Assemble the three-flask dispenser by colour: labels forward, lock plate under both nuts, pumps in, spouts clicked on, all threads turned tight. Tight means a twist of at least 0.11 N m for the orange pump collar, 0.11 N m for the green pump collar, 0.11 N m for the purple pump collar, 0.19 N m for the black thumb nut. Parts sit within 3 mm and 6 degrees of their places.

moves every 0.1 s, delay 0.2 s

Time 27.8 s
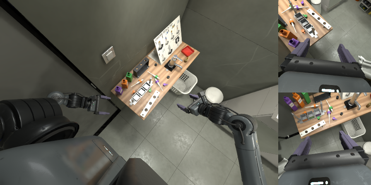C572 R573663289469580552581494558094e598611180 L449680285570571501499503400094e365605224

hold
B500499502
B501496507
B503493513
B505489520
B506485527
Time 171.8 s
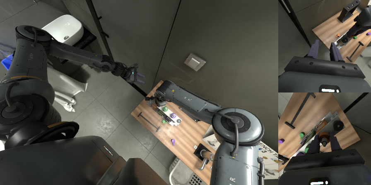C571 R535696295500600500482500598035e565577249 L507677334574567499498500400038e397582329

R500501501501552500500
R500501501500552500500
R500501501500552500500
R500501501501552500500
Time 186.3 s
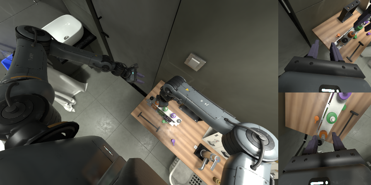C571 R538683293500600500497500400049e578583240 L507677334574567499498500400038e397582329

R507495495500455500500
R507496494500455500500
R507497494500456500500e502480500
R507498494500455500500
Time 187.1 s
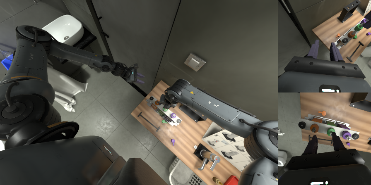C571 R547679285500600500597500477049e584567237 L511677332574567499498500400038e401582327

R506505494500455500500
R506506495500455500500e502496499
R506506495500457500500e504502497
R505507495500463500500e507508495
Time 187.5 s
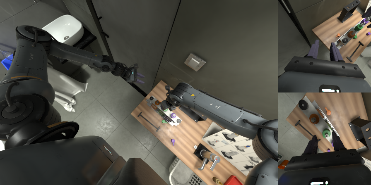C571 R550681283500600500590500543049e583562238 L511677332574567499498500400038e401582327

R503515497500476500500e504517497
R502523499500489500500e502525498
R500524500500496500500e500527499
R500521500e500525498
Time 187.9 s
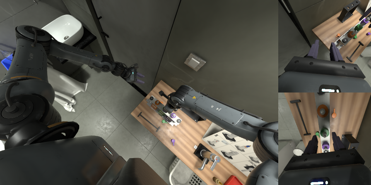C571 R548686283500600500555500583049e582566239 L508677334574567499498500400038e397582330

R500515500e502520495
R500510500500500500481e502514495
R500505500
hold
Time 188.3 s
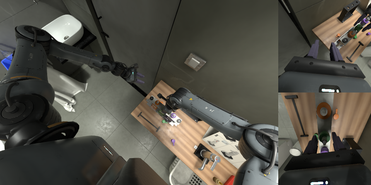C571 R548694283500600500552500585049e582577238 L507677334574567499498500400038e397582329

hold
hold
hold
hold
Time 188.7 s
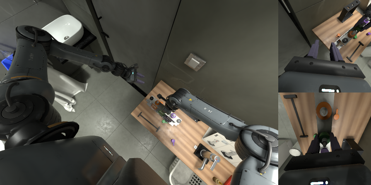C571 R552695281500600500552500585035e586578235 L511677332574567499498500400038e401582327

hold
R500500500500523500500
R500500500500545500500
R500501500500552500500
R500501501500553500500
R500501501500553500500
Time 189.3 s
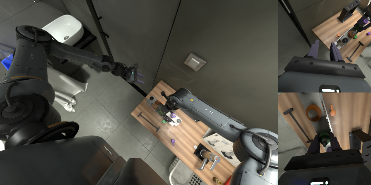C571 R552695281500600500583500555035e587581233 L511677332574567499498500400038e401582327

R500501500500553500500
R500501500500554500500
R500501500500553499500
R500501500500553499500e500513494
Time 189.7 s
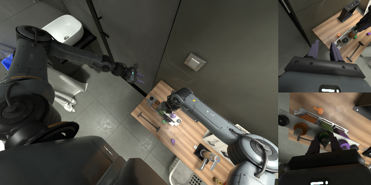C571 R552696281499600500598501478035e589589229 L511677332574567499498500400038e401582327

R500501500500553500500
R500501501500553500500
R500501501500553500500
R500501500500553500500e499511494
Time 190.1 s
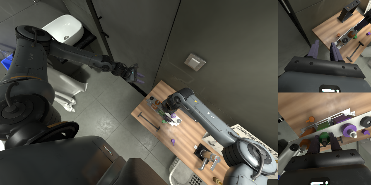C571 R548696283499600500552500414035e586596228 L507677334574567499498500400038e397582329

R500501500500553500500e500503498
R500501500500553500500e500502499
R500501500500554500500e499501501
R500501500500554500500e500499501
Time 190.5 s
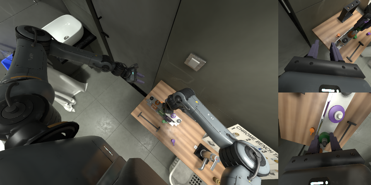C571 R548696283499600500465500406035e585601226 L507677334574567499498500400038e397582329

R500501500500553500500e499501500
R500501500500553500500e499501500
R500501500500553500500e500502499
R500501500500553500500e500499501
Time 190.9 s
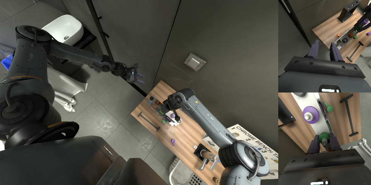C571 R548697283500600500412500452035e585601226 L507677334574567499498500400038e397582329

R500501500500553500500
R500501500500553500500e498509496
R500501500500552500500
R500500500500543500500
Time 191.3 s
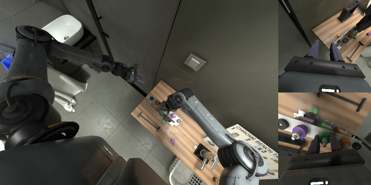C571 R548697283500600500405500530035e585602225 L507677334574567499498500400038e397582329

R500500500500533500500
R500500501500529500500
R500500501500524500510e491522491
R500500500500513500509
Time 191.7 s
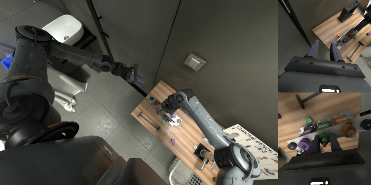C571 R548697283500600500439500579035e584606223 L507677334574567499498500400038e397582329

R500501500500504500500
hold
hold
hold
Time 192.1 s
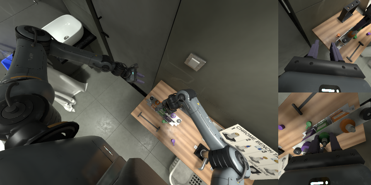C571 R548697283500600500454500589040e581612221 L507677334574567499498500400038e397582329

R500499500500493500500
R500499500501473500500e508483507
R500500500501456500500e511473511
R501500500500449500500
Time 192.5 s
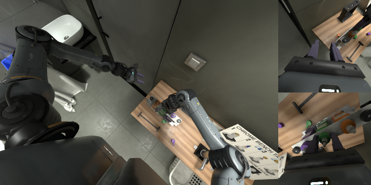C571 R548697283500600500446500584044e581612221 L507677334574567499498500400038e397582329

R499500500499448500500
R499500500500448500500e503486507
R500500500500448500500
R501500499500448500500
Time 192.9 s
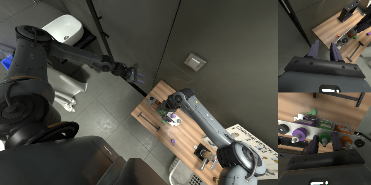C571 R548697283500600500403500523044e584603225 L507677334574567499498500400038e397582329

R500500500500448500500
R500500500500448500500e501484507
R500499500500447500500
R500499500500448500500
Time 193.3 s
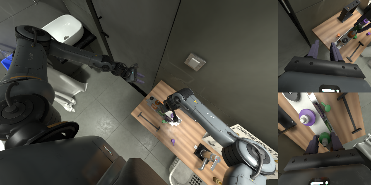C571 R548697283500600500415500447044e585597228 L507677334574567499498500400038e397582329

R500500500500448500500
R500500500500448500500
R500500500500448500500
R500500500500447500500
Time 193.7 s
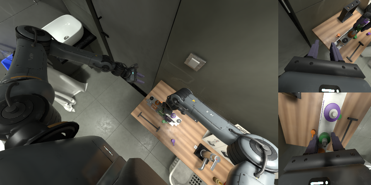C571 R548697283500600500479500402044e585590231 L507677334574567499498500400038e397582329

R500500500500447500500
R500500500500448500500
R500500500500448500500
R500500500500448500500e497490505
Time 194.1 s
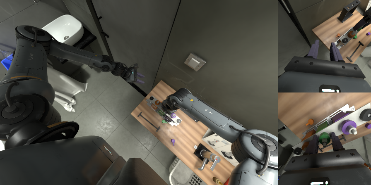C571 R548697283500600500555500417044e584584235 L507677334574567499498500400038e397582329

R500499500500448500500e499495502
R500500500500448501500e501500499
R500500501500448500500e499500501
R500500500500448500500e499499501
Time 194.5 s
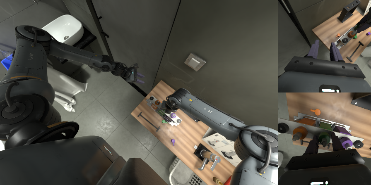C571 R548697283500600500598500481044e582580237 L507677334574567499498500400038e397582329

R499500500500447500500e500500500
R501500500501448500500e502502498
R500500500500448500500e502503497
R500500500500448500500e500499500
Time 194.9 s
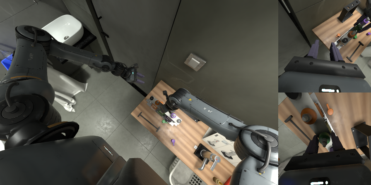C571 R548697283500600500582500557044e582580238 L507677334574567499498500400038e397582329

R500500500500447500500e499498502
R500500500500448500500
R500500500500448500500
R500500500500448500500
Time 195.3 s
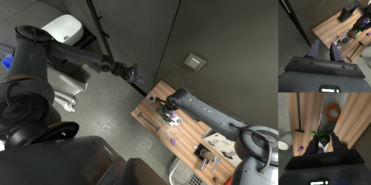C571 R548697283500600500517500599044e582580237 L507677334574567499498500400038e397582329

R500500500500454500500
R500500500500474500500
hold
hold
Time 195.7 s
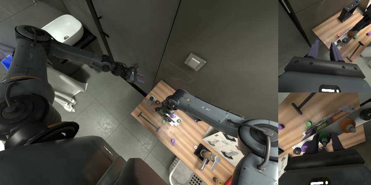C571 R548696283500600500449500586044e579573241 L507677334574567499498500400038e397582329

R500499500500500500486
hold
R500500500
hold
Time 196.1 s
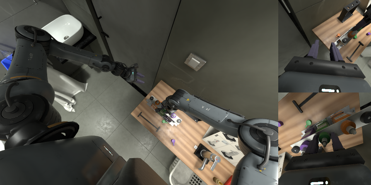C571 R548696283500600500447500585044e579572242 L507677334574567499498500400038e397582329

hold
hold
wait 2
R500500500500521500500
R500500500500543500500
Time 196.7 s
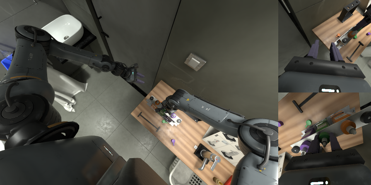C571 R548696283500600500448500585035e579572242 L507677334574567499498500400038e397582329

R500500500500551501500
R500500500500551501500
R500501501500551500500
R500501501500551500500
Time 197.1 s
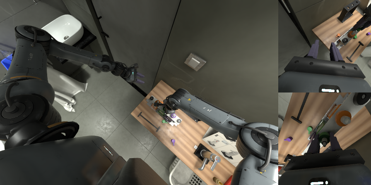C571 R548696283500600500496500600035e581577239 L507677334574567499498500400038e397582329

R500500500500551500500
R500500500500551500500
R500500501500551500500
R500501501501551500500
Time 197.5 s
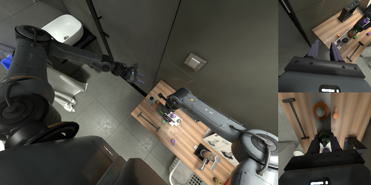C571 R548696283500600499567501574035e584585234 L507677334574567499498500400038e397582329

R500501500501551500500
R500500501500551500500
R500500501500551500500
R500501501500551499500
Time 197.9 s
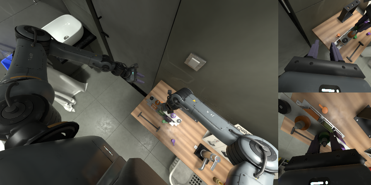C571 R548697283499600500600501506035e585592230 L507677334574567499498500400038e397582329

R500501501500551499500
R500500500500551500500
R500501500501551500500e499510494
R501501500500551499500e499503498
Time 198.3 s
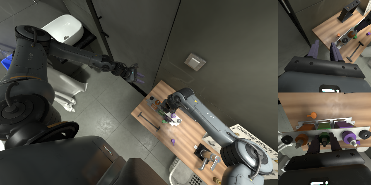C571 R548697283500600499575500434035e585599227 L507677334574567499498500400038e397582329

R501500501500551500500e500499501
R501500500500551500500e500500500
R501501500500551499500e500500500
R500501500500551499500e499501500
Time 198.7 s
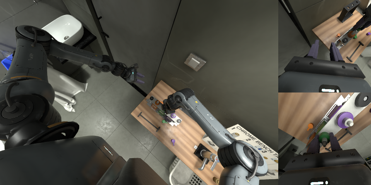C571 R548697283499600500508500400035e585602226 L507677334574567499498500400038e397582329

R500500500500551500500e500501500
R500500500500551500500e500501499
R500500500500551500500e500498501
R500500500500551500500
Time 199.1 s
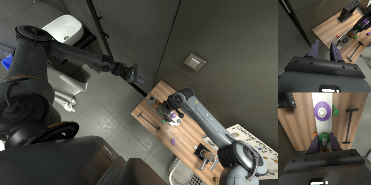C571 R548697283500600500436500423035e585602225 L507677334574567499498500400038e397582329

R500500500500551500500e500500501
R500501500500551500500
R500500500499551500500e499499501
R500500500500552500500
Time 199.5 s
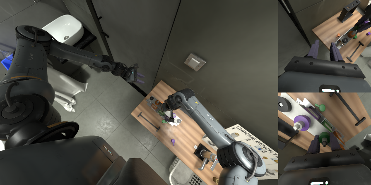C571 R548697283500600500400500490035e585602225 L507678334574567499498500400038e397583329

R501500501500553500500e499507496
R500501500500552500500
R500501500500535500500
R500501500
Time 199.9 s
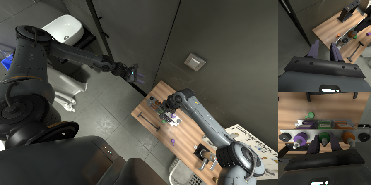C571 R548697283500600500419500559036e584604225 L507678334574567499498500400038e397583329

R500501500500505500500
hold
R500501500500503500511
hold
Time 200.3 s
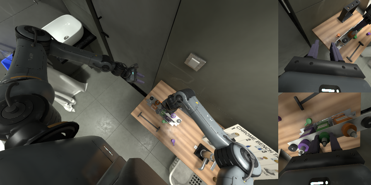C571 R548697283500600500439500579035e584606224 L507677334574567499498500400038e397582329

hold
hold
hold
hold
hold
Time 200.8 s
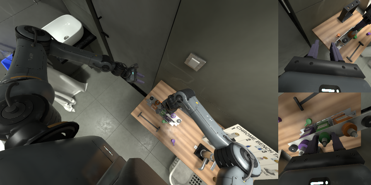C571 R548697283500600500441500581046e584606224 L507677334574567499498500400038e397582329

hold
R500498500500495500500
R500495500500488500503
R500490500500478500500
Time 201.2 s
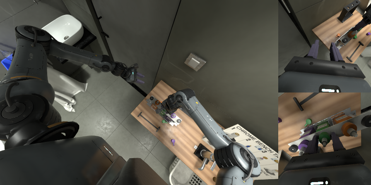C571 R548697283500600500441500580046e584606224 L507677334574567499498500400038e397582329

R500487500500468500500e507479507
R501486500500462500500e509471509
R501486500500458500500e507475507
R501488498500457500500e506480504
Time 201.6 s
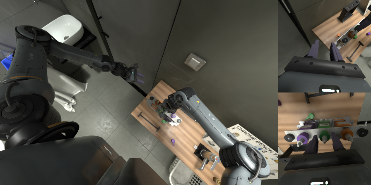C571 R548693283500600500414500552049e585601225 L507677334574567499498500400038e397582329

R502491497500456500500
R503491497500456500500
R504490497500456500500
R505490496499456500500
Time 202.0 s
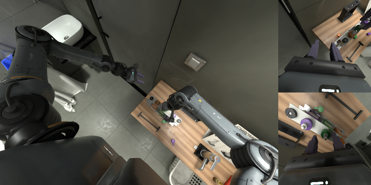C571 R549688282500600500401500489049e588591228 L507677334574567499498500400038e397582329

R505491496499457500500e505483500
R505492496500457500500e505481500
R505492495500456500500e504481501
R506492495500456500500
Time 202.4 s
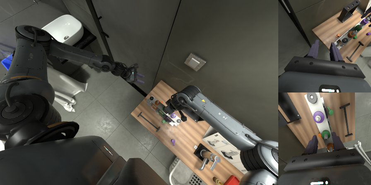C571 R551684281500600500429500430049e590585228 L507677334574567499498500400038e397582329

R506492495500456500500e506490495
R507494494500457500500e505490496
R507496493500457500500e505487496
R508497493500456500500e505484496
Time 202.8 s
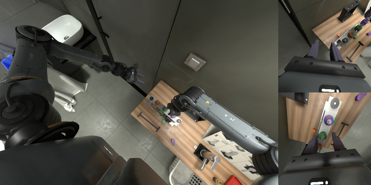C571 R554681279500600500488500401049e593578227 L507677334574567499498500400038e397582329

R508499493500456500500e503485498
R508501493500456500500
R508503493500456500500
R508505493500457500500
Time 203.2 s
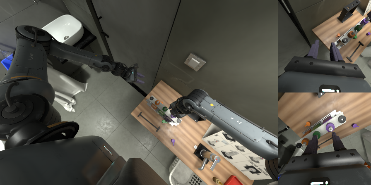C571 R557680275500600500552500414049e595572226 L507677334574567499498500400038e397582330

R506506494500457500500
R506506494500460500500
R505505495500464500500e502500497
R504504496500474500500e505507492
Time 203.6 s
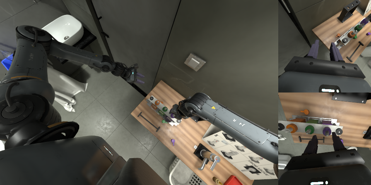C571 R564681270500600500593500463049e599567222 L511677332574567499498500400038e401582327

R502502498500481500500e503507496
R501501500500476500500
R501500500500466500500e500500500
R500500500500462500500
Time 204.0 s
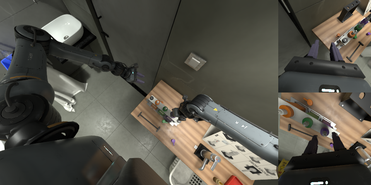C571 R562682271500600500600500502049e596568223 L507676334574567499498500400038e397582329

R499500500500461500500
R500500501500460500500e500500500 Le500500499
R501501500500463500500
R501505499500477500500
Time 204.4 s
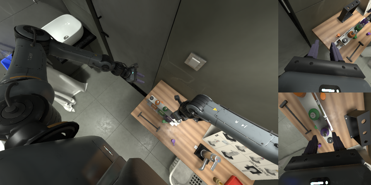C571 R562682271500600500583500556049e596566225 L507676334574567499498500400038e397582329

R499510500
R499517500e499518500
R500521500e500527497
R500520499
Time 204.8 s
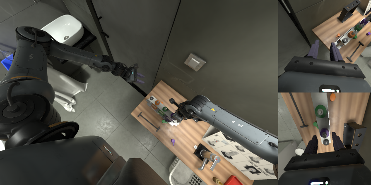C571 R562687271500600500564500577049e595569225 L507678334574567499498500400038e397583329

R500516500
R501511500
R500507500500500500481
R500504500
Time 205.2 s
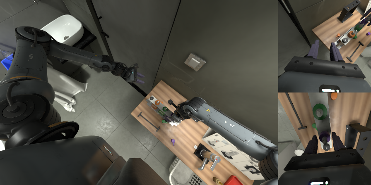C571 R562695271500600500564500577049e595577224 L507677334574567499498500400038e397583329

hold
hold
hold
hold
